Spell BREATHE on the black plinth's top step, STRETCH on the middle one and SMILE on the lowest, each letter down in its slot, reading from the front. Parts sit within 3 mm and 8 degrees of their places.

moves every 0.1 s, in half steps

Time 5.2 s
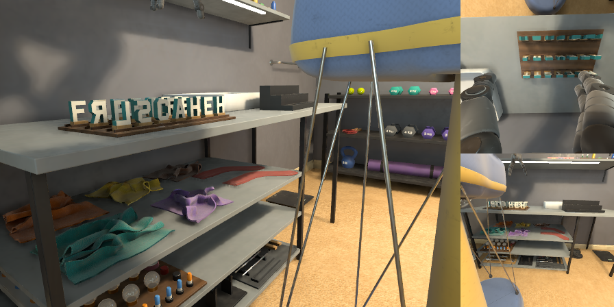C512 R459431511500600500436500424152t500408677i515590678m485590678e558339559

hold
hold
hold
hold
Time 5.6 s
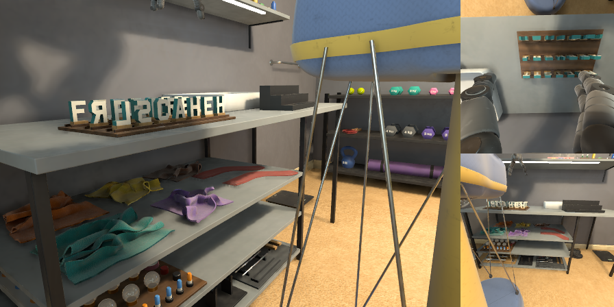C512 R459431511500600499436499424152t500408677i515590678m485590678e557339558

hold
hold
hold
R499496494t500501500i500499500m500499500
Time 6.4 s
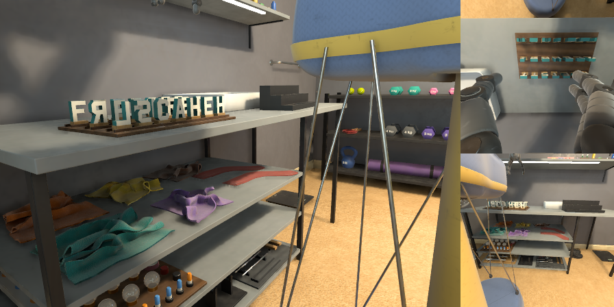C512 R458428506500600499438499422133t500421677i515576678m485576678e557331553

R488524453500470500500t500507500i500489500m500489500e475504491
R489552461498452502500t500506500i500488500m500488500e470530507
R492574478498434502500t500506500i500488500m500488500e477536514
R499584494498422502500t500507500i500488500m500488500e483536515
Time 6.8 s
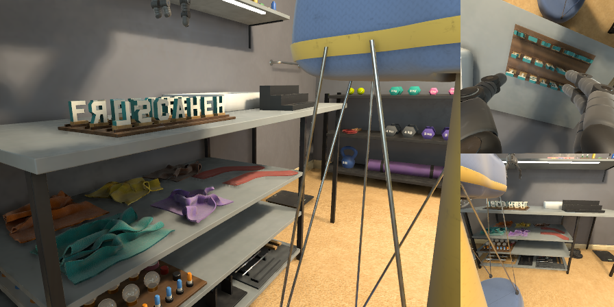C512 R456441500500600499474499404110t500430677i515562678m485562678e551333552

R503582505496418501500t500508500i500488500m500488500e489538518
R504576513496418501500t500509500i500488500m500488500e493534519
R505574519498418502500t500509500i500488500m500488500e491532515
R504578523498418500500t500509500i500488500m500488500e488532512
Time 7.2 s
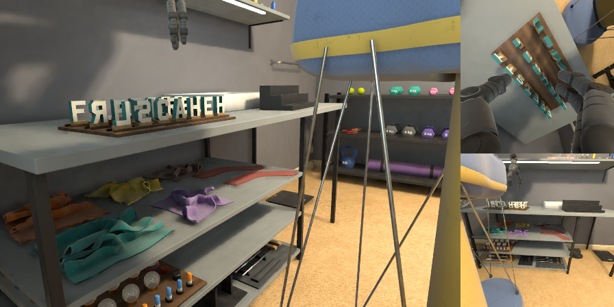C512 R457459503502600497535496406085t500440677i515547678m485547678e548339554

R505582527498418500500t500509500i500488500m500488500e486534512
R505584527498422500500t500509500i500488500m500488500e484534511
R506584525500436500500t500511500i500488500m500488500e482536511
R506576523500454500500t500512500i500488500m500488500e484536511
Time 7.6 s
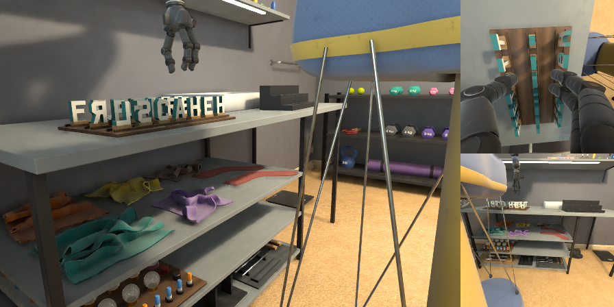C512 R457478510504600497577494437058t500452677i515533678m485533678e544346556

R505558517500476500500t500512500i500488500m500488500e492532513
R504538511t500512500i500495500m500495500
R502518502t500512500i500495500m500495500
R500502498t500512500
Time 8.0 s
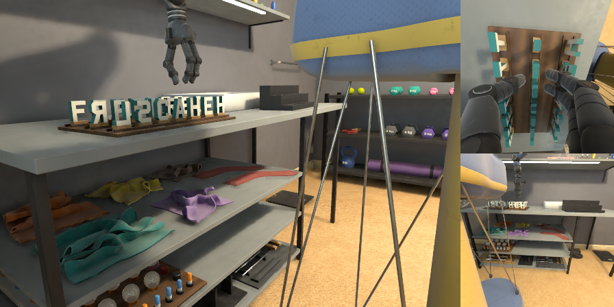C512 R458485512505600497581494442034t500468677i515524678m485524678e542351558

Rt500503499m500497499
Rt500511496i500490497m500490497
Rt500502500i500499500m500499500
Rt500509498i500494498m500495499
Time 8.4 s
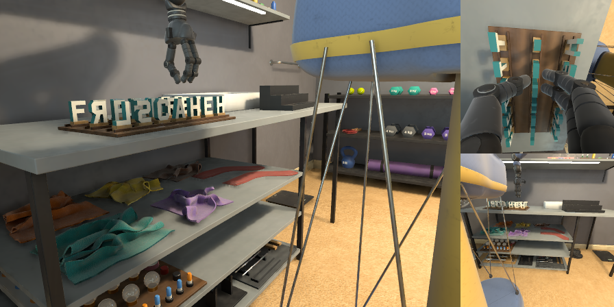C512 R458485512505600497581494442021t500475675i515519677m485519677e543351558

R499496496t500499502i500504502m500504502
R499494494t500502500i500499500m500499500
Rt500498502i500504501m500504501
Rt500499501
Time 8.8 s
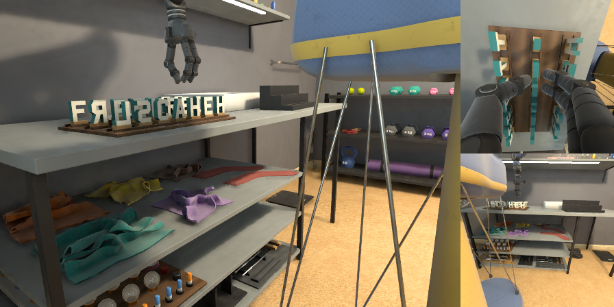C512 R458485512505600497581494442021t500477676i515520678m485520678e542351557

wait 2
Ri500501500
hold
R501500496e497502504
Re495500503
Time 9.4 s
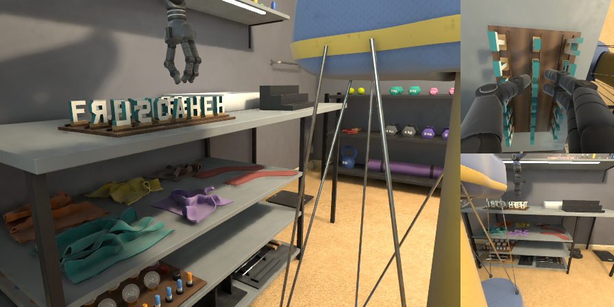C512 R458485512505600497581494442024t500476677i515522678m485522678e542351558

Re495498503
Re495498505
Re495496505
Re493494505
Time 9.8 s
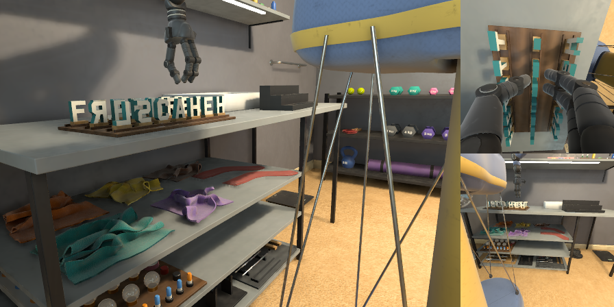C512 R458485511505600497581494442024t500476677i515522678m485522678e541349558

Re491496506
R500498498e491494506
Re491492506
Re491492506
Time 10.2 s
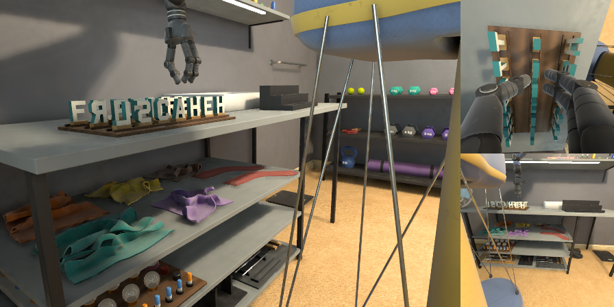C512 R458485512505600497581494442024t500476677i515522678m485522678e539347559

Re489490506
Re489490506
Re489490506
Re489490506
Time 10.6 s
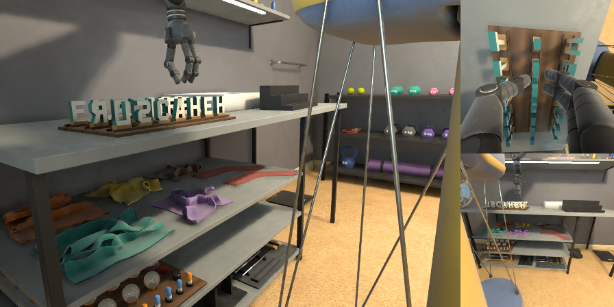C512 R458485512505600497581494442024t500476677i515522678m485522678e536344559

Re489488504
Re489490504
Re489492504
Re491492504
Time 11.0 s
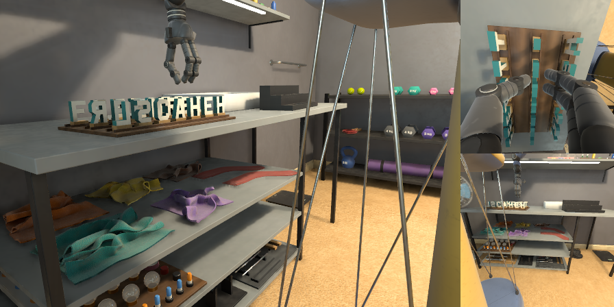C512 R458485512505600497581494442024t500476677i515522678m485522678e534340560

Re491492504
Re491492504
Re491490503
Re491494503
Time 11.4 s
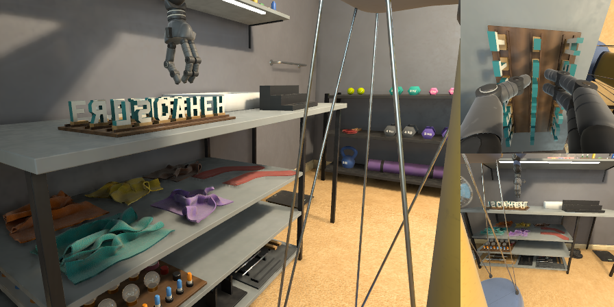C512 R458485512505600497581494442024t500476677i515522678m485522678e531338560

Re491492503
Re491490503
Re491492503
Re491492503
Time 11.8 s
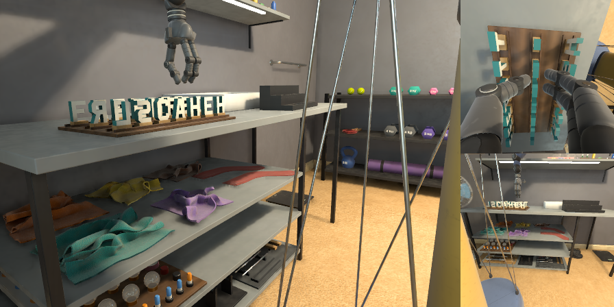C512 R458485512505600497581494442024t500476677i515522678m485522678e529335560

R501496496e490490500
Re490490500
Re492492501
Re494494501
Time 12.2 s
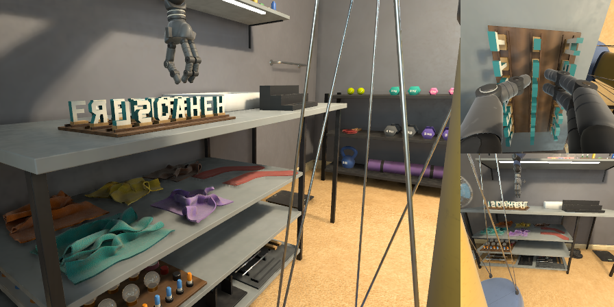C512 R458485512505600497581494442024t500476677i515522678m485522678e527332560

Re496496501
Re496496499
Re496496499
hold
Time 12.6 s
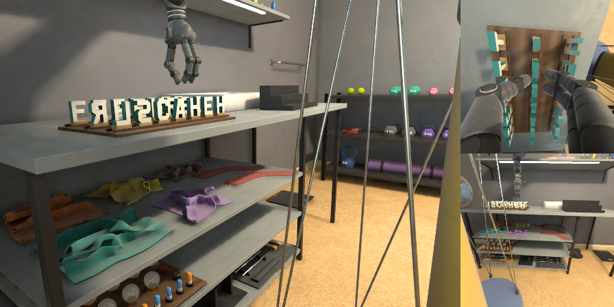C512 R458485512505600497581494442024t500476677i515522678m485522678e526331559

R500494498e500498502
Re500502502
hold
hold
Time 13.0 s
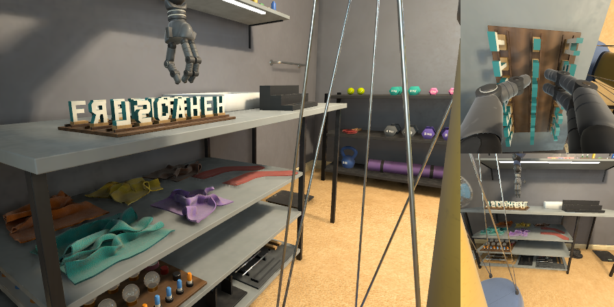C512 R458485512505600497581494442024t500476677i515522678m485522678e525330560

hold
hold
hold
R500482498e511508508
R498464498e525510519
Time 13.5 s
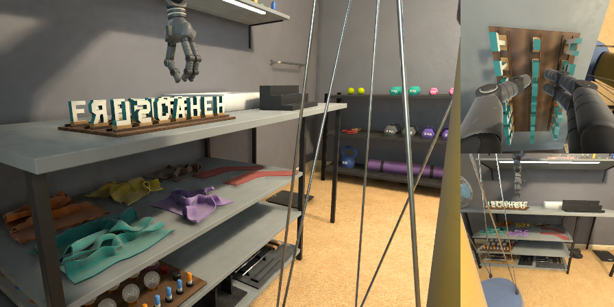C512 R458482512504600497581495442024t500476677i515522678m485522678e526330560

R489450502e520496514
R480446509
R469462513
R463486514
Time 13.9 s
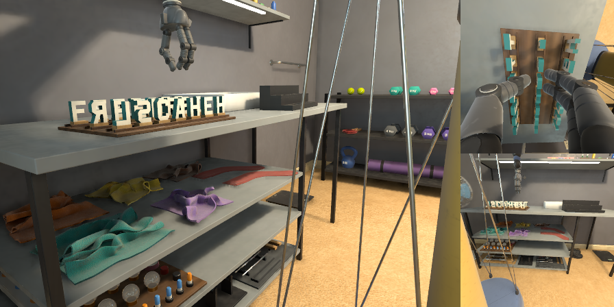C512 R453474514504600497581495442024t500476677i515522678m485522678e528327561

R471514513
R484532509
R504544499
R523548488
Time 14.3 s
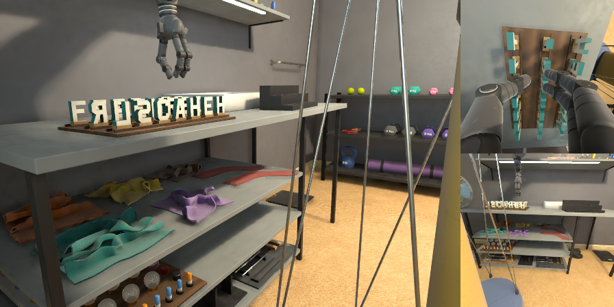C512 R451482516505600497581494442024t500476677i515522678m485522678e526332560

R534552480502498502500e503538505
R539550476e505536505
R530542479e502532502
R516530489e497524504
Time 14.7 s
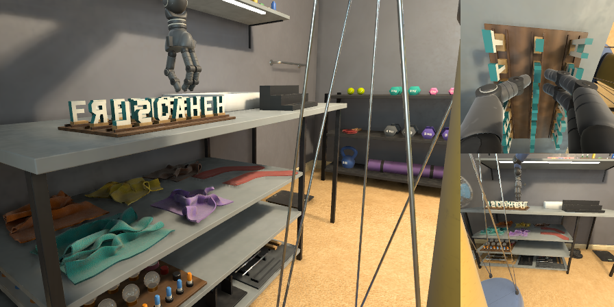C512 R458492512504600497582495442024t500476677i515522678m485522678e526339561

R505514493
hold
hold
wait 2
R500514498500502500500
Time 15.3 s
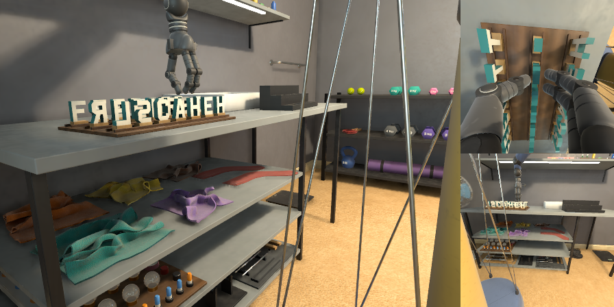C512 R458494512504600497582495442024t500476677i515522678m485522678e526340561

R500528500500504500500
R500532500
R500526500e506538503
R501522496500500500500e511546506
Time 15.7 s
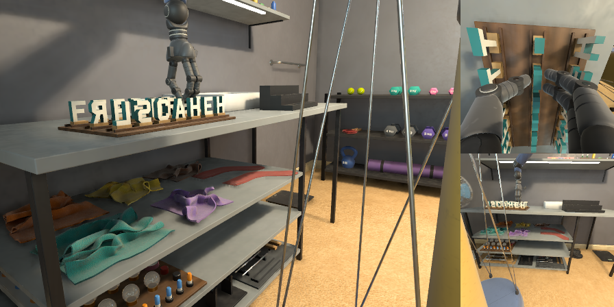C512 R458500512504600497580495441024t500476677i515522678m485522678e526347561

R501518496e513540506
Re508524503
hold
R501498496
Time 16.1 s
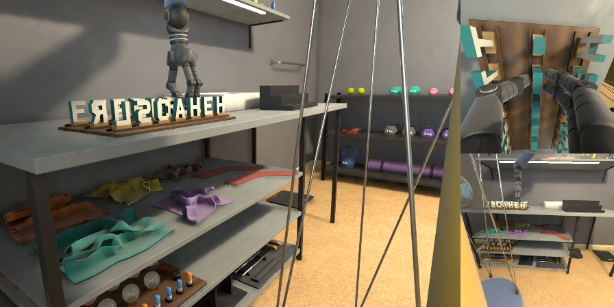C512 R458503512504600497580495441024t500476677i515522678m485522678e528352562

hold
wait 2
Rt500505500i500495500m500495500
hold
Rt500505500m500495500
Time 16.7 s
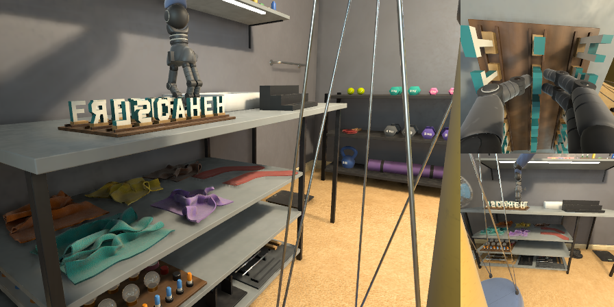C512 R458503512504600497580495441017t500479677i515519678m485519678e528352562

Rt500505500i500495500m500495500
Rt500505500i500495500m500495500
Rt500500499i500499500m500499500
Rt500505498i500498499m500497499
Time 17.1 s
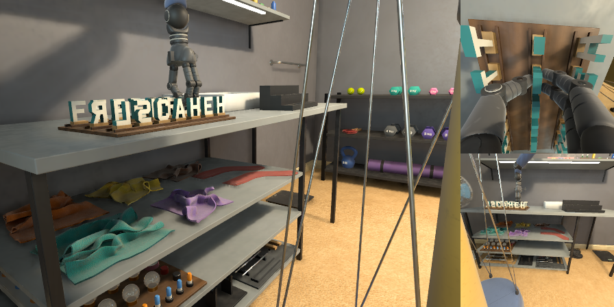C512 R458503512504600497580495441012t500482677i515517679m485516679e528352562

Rt500509496i500494497m500494497
Rt500513495i500492496m500491496
Ri500492497
R500488498i500492497
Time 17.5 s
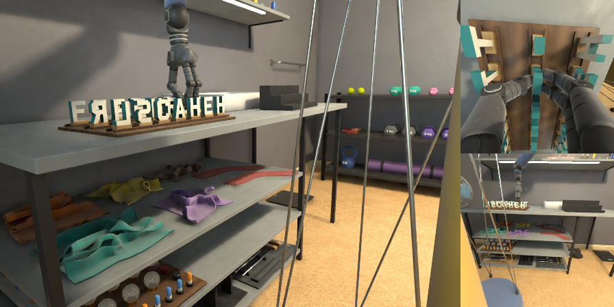C512 R458503512504600497580495441010t500483676i515516677m485515678e528352562

R500470498
R504444501
R511414504
R525394510e539430523
